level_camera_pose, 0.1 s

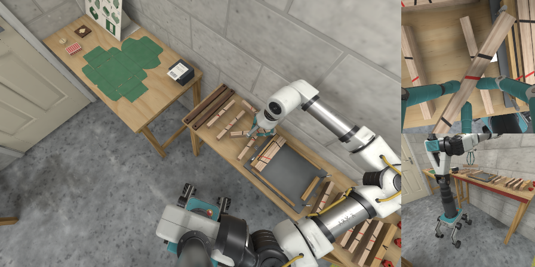R 245 814 320, -5 100 3, 9 3 -100, 25, tips 0 -18 201, 19 7 200, -18 8 200. Base. Head 20 69. Camera 1782, 0 93 36, 100 0 0
R561704330495600503509503400025t500500500i500500500m500500500 B500500500 E500500

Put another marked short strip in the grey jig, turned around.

R567703325492600504469502405010t500527491i489479493m511479493
